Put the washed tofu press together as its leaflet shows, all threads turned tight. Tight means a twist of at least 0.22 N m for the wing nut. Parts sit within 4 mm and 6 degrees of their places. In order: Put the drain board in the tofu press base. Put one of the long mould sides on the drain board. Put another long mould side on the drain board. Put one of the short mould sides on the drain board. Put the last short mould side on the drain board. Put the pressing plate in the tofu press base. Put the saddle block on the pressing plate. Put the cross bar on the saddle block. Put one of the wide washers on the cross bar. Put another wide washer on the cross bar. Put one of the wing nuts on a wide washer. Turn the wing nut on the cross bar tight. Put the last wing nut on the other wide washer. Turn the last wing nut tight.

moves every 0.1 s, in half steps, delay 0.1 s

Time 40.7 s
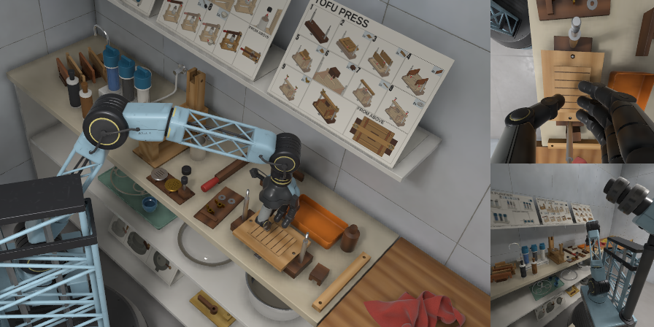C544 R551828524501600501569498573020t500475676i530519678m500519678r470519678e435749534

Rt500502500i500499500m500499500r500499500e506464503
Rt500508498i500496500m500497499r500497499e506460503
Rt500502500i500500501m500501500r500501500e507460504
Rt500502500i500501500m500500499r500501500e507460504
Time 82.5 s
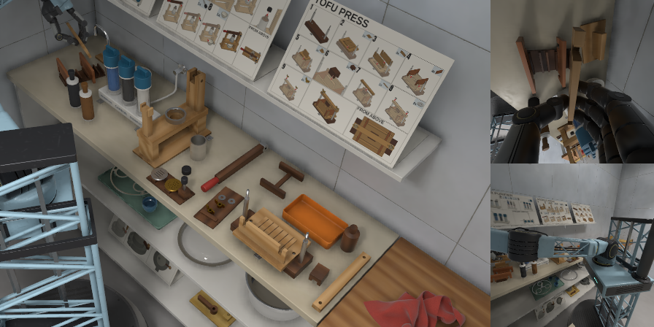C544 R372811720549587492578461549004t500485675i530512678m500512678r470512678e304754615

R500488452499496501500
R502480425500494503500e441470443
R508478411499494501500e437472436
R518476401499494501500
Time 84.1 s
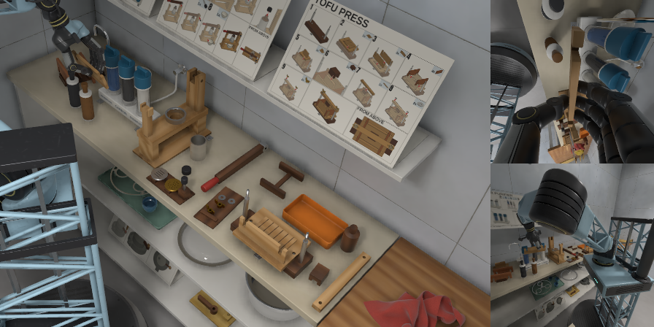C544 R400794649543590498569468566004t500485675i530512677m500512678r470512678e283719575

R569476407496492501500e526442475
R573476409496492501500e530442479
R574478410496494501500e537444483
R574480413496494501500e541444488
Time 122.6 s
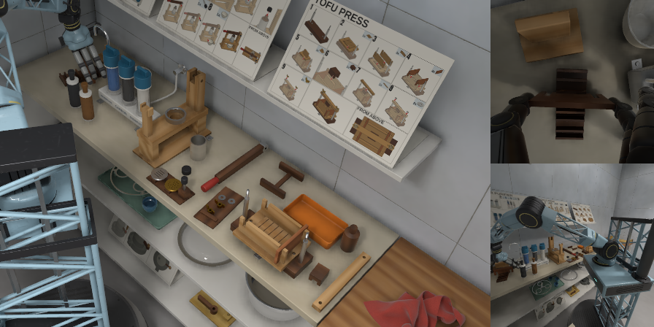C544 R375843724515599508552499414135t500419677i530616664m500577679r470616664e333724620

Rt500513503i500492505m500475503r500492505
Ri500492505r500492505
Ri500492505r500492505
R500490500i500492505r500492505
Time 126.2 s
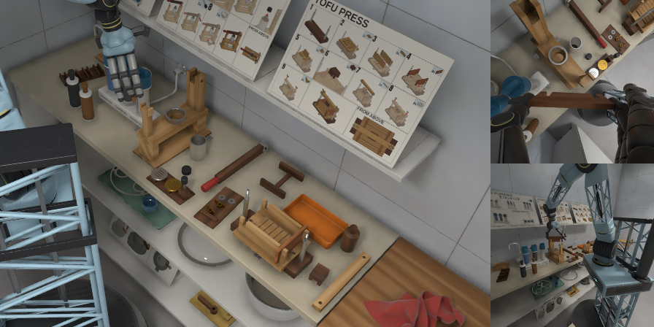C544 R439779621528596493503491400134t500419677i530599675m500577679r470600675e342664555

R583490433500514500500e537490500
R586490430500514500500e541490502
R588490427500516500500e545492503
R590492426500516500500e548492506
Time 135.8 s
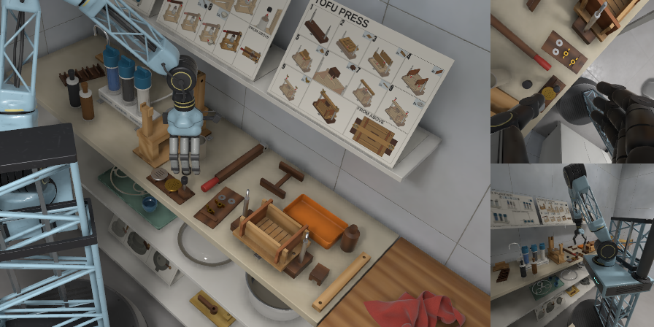C544 R483803562508599485497485401086t500438676i530550678m500548678r470547678e384666573

R417478553493472504500t500510500i500488500m500488500r500488500e473456384
R417478556493472504500t500510500i500488500m500488500r500488500e491462383
R416478560493470504500t500511500i500488500m500488500r500489500e510468381
R415480564494470503500t500512500i500494500m500494500r500495500e521476396
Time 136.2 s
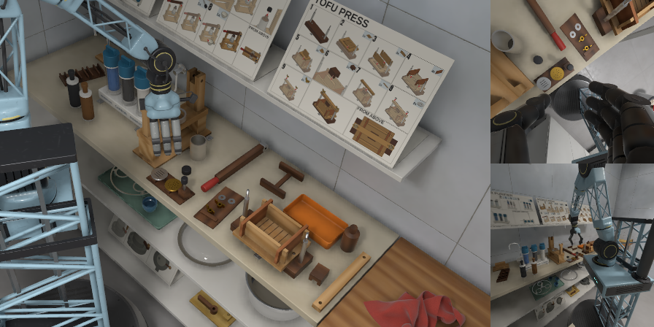C544 R466798572510598482518481403061t500450676i530536678m500534679r470533678e377656550

R413482566494470503500t500512500i500494500m500495500r500496500e515486427
R413484568494470503500t500512500i500496500
R413486574493470501500t500512500
R416488577494472500500t500503499i500497499m500497499r500497499
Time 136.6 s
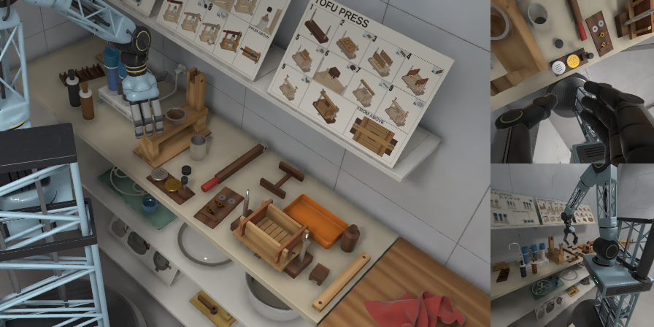C544 R449794585513597480538477411040t500462676i530528678m500526678r470527678e380653533

R417488581494472500500t500501500i500499500m500500499r500499500
R420490584494472500500t500502500
R423494587494472500500t500502500m500501500
R424496588497474500500t500508498i500496499m500497499r500496499
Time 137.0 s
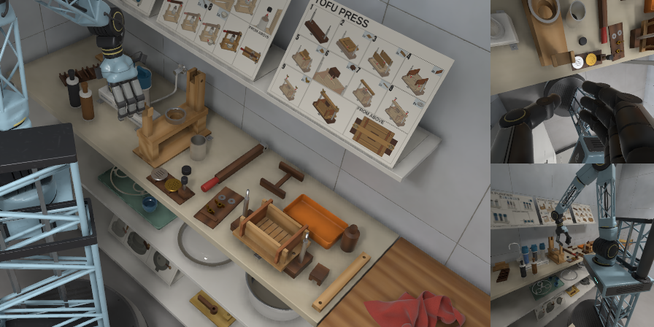C544 R432792601519596479555472421034t500467676i530526678m500525678r470525678e375653537

R428498590497474500500t500502500i500499500m500500501r500501500
R430498591497474497500t500501500r500500499
R433502594497474497500t500500501i500502501m500502501r500502501
R433504594497474497500i500501500r500501500
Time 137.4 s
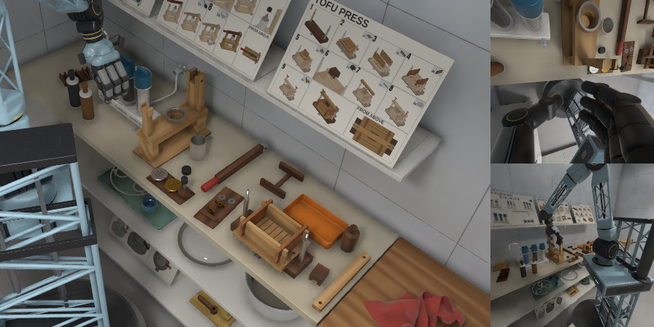C544 R418791619524595480568469434030t500471675i530524678m500525678r470525678e365656548

R437504596497474497500i500501500
R437506598499476499500t500501500
R438510597500476497500
R440512596500476497500
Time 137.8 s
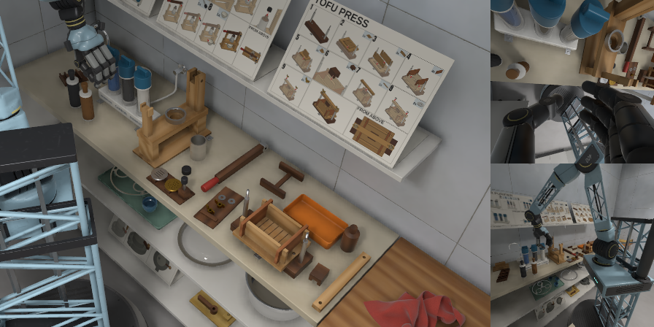C544 R404792639530594482578465448031t500471676i530525678m500526678r470526678e354662560

R440514596499474496500
R441514597499474496500
R444518597499474496500
R444520597500474497500
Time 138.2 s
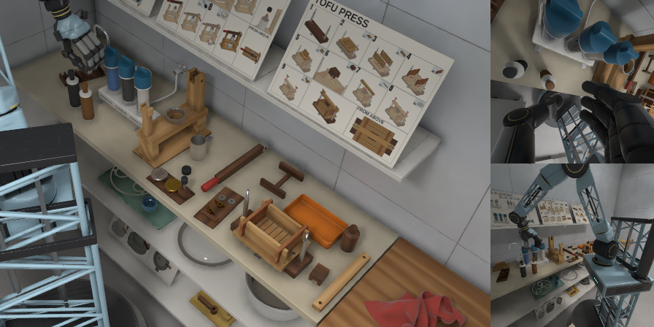C544 R392794658535593486585462462030t500472676i530525678m500526678r470526678e345670572

R444524597501474496500
R445526598501472496500
R450528597500472494500
R455530600501472496500
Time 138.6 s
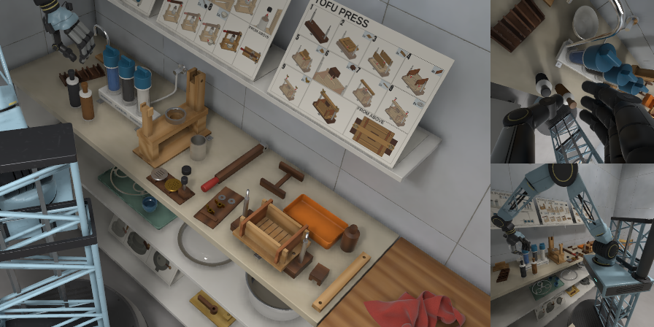C544 R380799678540591492589459479030t500472676i530525678m500526678r470526678e337680584

R461534600503470494500
R465536602503468494500
R471540602503466494500
R482544602504466496500
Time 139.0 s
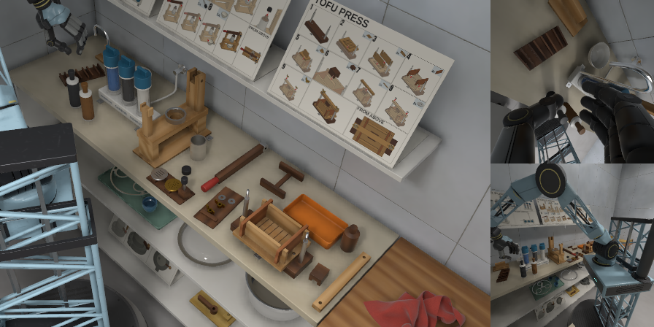C544 R372805698544590500590456497030t500472676i530525678m500526678r470526678e332691595

R495548600504464496500
R506548598504462496500
R520548592506462497500
R533548585507462499500
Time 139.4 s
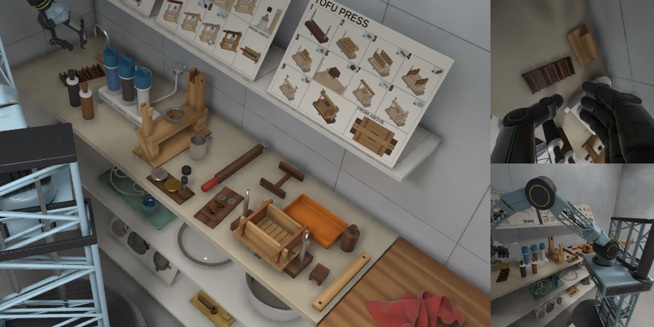C544 R369815719546588512586453519030t500472676i530525678m500526678r470526678e332704606

R543548578507462499500
R552546573507462499500
R559544566506462500500
R565540557506464500500
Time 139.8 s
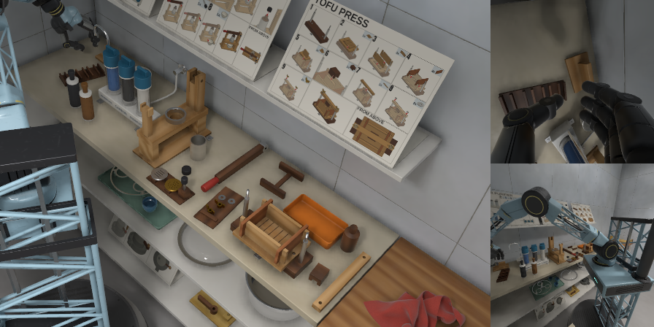C544 R376825735542587526578451538030t500472676i530525678m500526678r470526678e339711615

R566538547507466501500
R562532540507468501500
R553522529506474503500
R538514519504480501500
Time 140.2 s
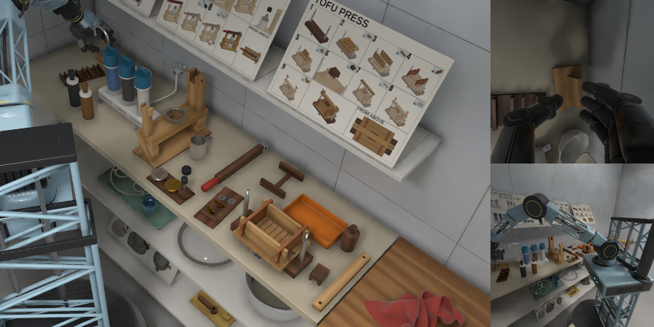C544 R388833746535586537567449554030t500472676i530525678m500526678r470526678e352715621

R520506509
R507500501
hold
hold
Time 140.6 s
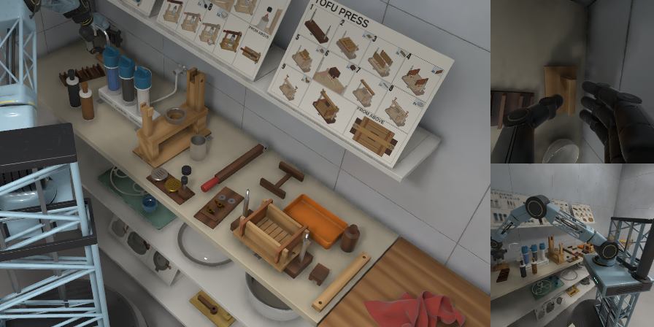C544 R393835749531586542562449559030t500472676i530525678m500526678r470526678e358715623

hold
hold
hold
Re492504500
Re477508500
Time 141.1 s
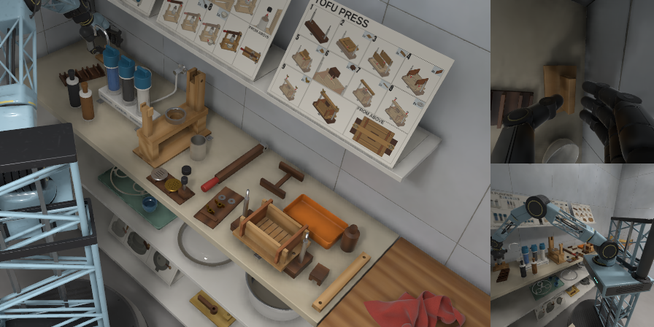C544 R393835749531585542563449559030t500472676i530525678m500526678r470526678e358714623

Re466512500
Re463512500
Re463514500
Re463516500
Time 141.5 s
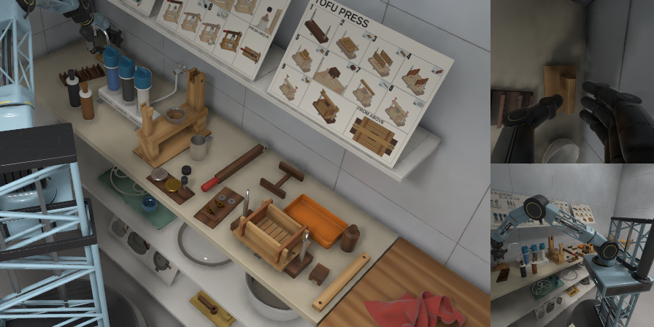C544 R393835749530586542563449559030t500472676i530525678m500526678r470526678e353716622

Re463518500
Re463518500
Re463518500
Re463520500
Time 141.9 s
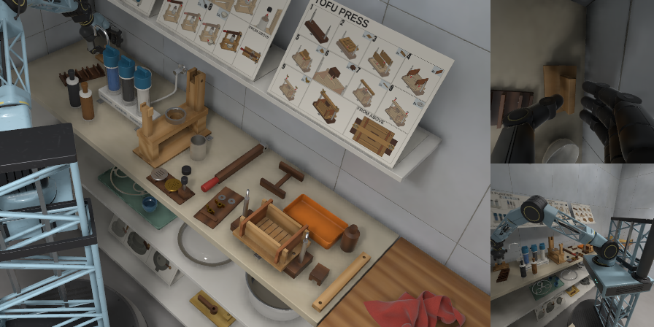C544 R393835749530586542563449559030t500472676i530525678m500526678r470526678e346719622

Re463522500
R500498500e463524500
Re463526500
Re463528500
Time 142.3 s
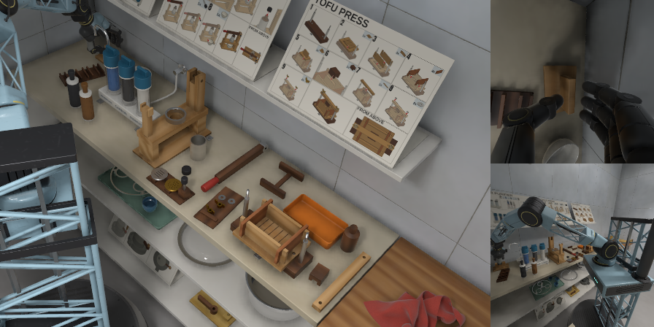C544 R393835749530586542563449559030t500472676i530525678m500526678r470526678e339723622

Re463530500
Re463532500
Re465532498
Re465536498
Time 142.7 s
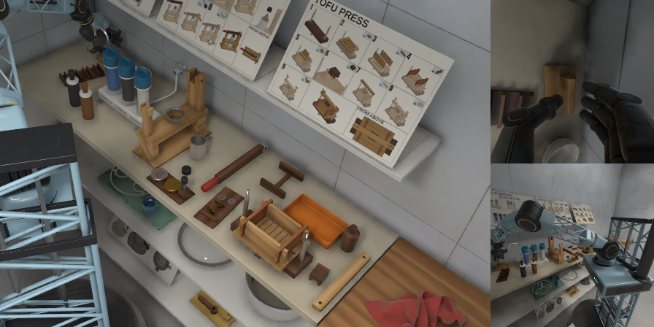C544 R393835749530586542563449559030t500472676i530525678m500526678r470526678e332729622

Re465538498
R500500500e463544500
R500498500e463546500
Re466548500
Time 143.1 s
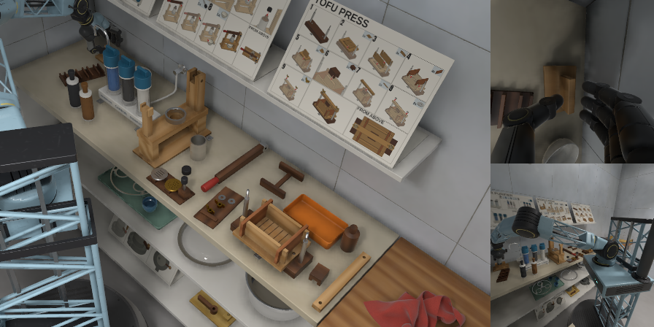C544 R393835749530586542563449559030t500472676i530525678m500526678r470526678e325736622

Re469550500
R500500500e469554500
Re470560501
Re473558498
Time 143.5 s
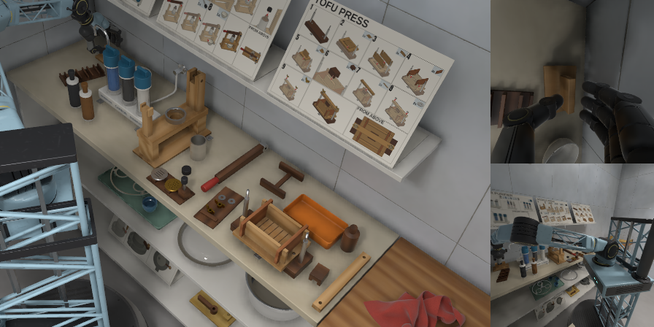C544 R393835749530586542563449559030t500472676i530525678m500526678r470526678e318746622

R500500500e476560498
Re479568501
Re483572503
Re484570498
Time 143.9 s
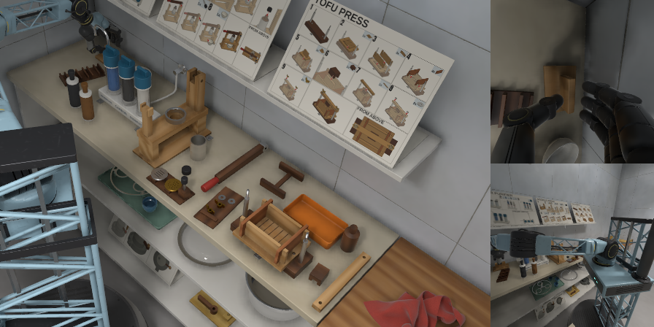C544 R393834749531586542563449559030t500472676i530525678m500526678r470526678e313759621

Re490572501
R500500500e494570500
hold
hold
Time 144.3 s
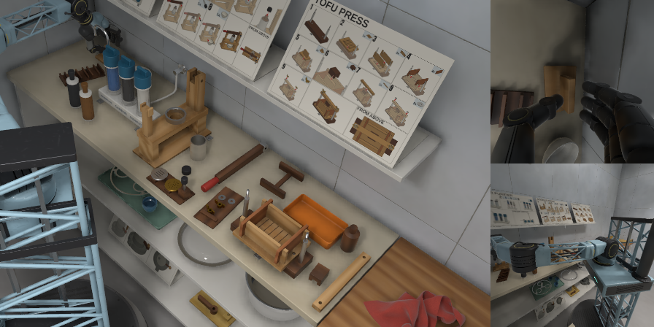C544 R393834749531586542563449559030t500472676i530525678m500526678r470526678e311773621

hold
R500500500
hold
hold
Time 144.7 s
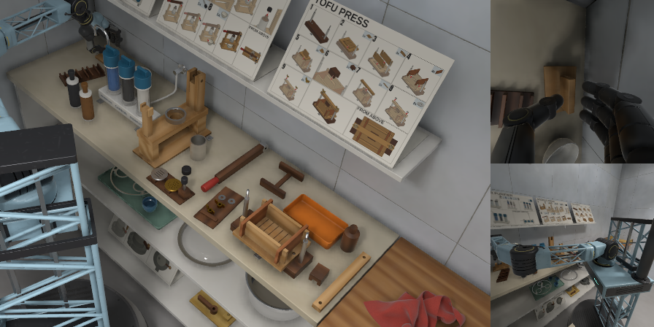C544 R393835749531586542563449559030t500472676i530525678m500526678r470526678e311775621

hold
hold
R501502501496500504500
R504504501491500508500
R508506503490498510500
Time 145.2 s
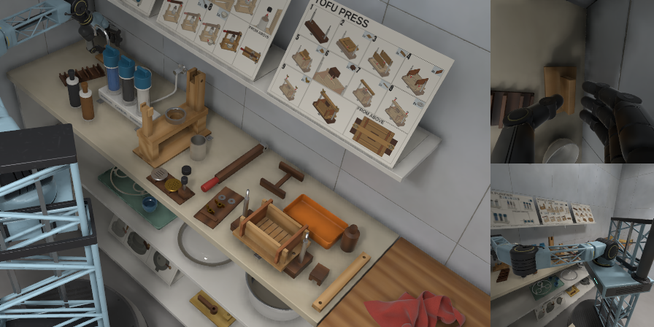C544 R393835749530586541563450559030t500472676i530525678m500526678r470526678e311774622

R506508503489498511500
R504508501489498511500
R506508503489498511500
R507508504489498511500
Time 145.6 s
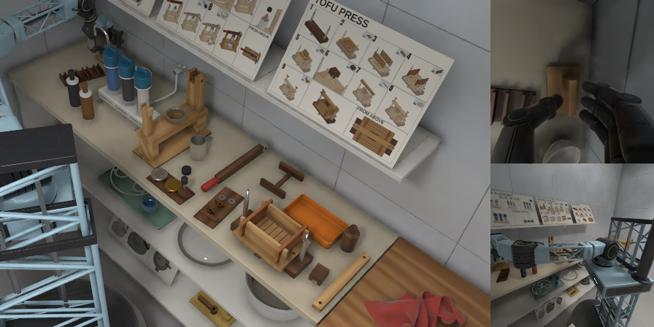C544 R394836749523591535566459563030t500472676i530525678m500526678r470526678e319771626

R506506506487500513500
R507508504486500511500
R504508504487500510500
R504508504489500511500
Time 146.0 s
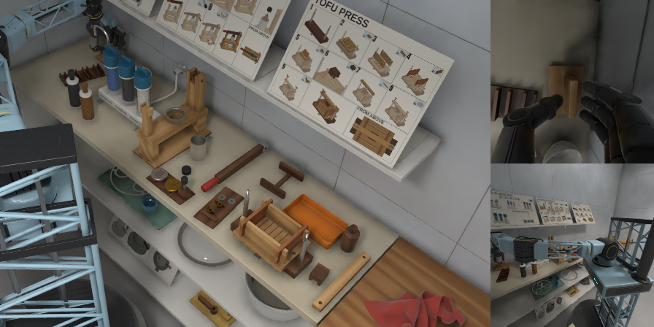C544 R395838750516595527568470567030t500472676i530525678m500526678r470526678e328769630

R504506504490500510500
R506506503490500510500
R503508503491500508500
R504508504491500508500
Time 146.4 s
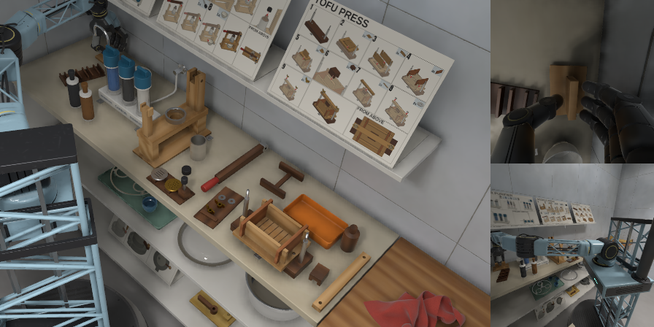C544 R395840751510598519570479569030t500472676i530525678m500526678r470526678e337768634

R503506503493500507500
R503506503494500506500e531510512
R501506501497500506500
R503506500
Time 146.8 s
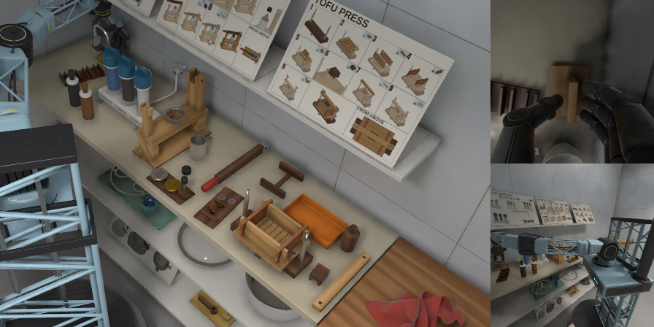C544 R396841751506599514571486569030t500472676i530525678m500526678r470526678e344769636

hold
R500498500499500501500
Rt500502500i500498500m500498500r500499500
Rt500505500i500495500m500494500r500496500
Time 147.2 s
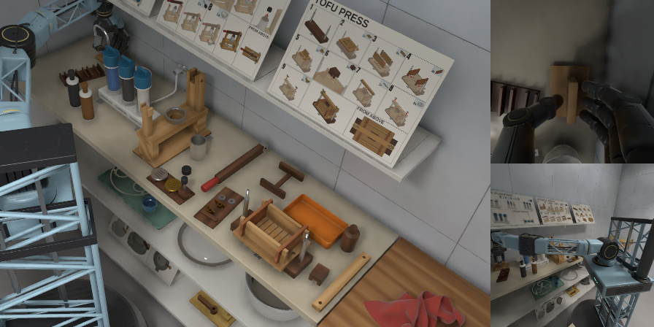C544 R396842751504599513571488570030t500472676i530525678m500526678r470526678e346770637

R500500500t500505500
Rt500505500i500495500m500494500r500496500
Rt500505500i500495500m500494500r500496500
Rt500505500i500495500m500494500r500496500
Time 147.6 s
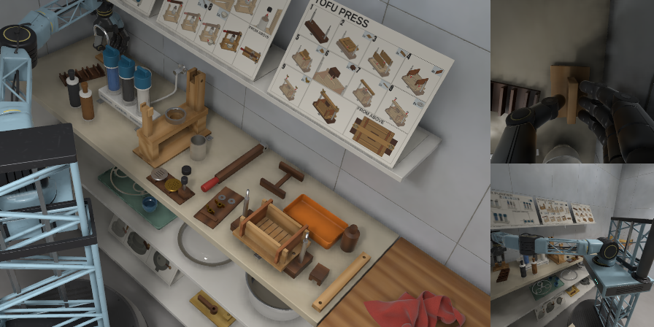C544 R396842751503599513571489570020t500476676i530521678m500520678r470522678e347770637

Rt500505500i500495500m500494500r500496500
Rt500502500i500494500m500494500r500496500
Rt500499500i500499500m500499499r500496500
Rr500496500
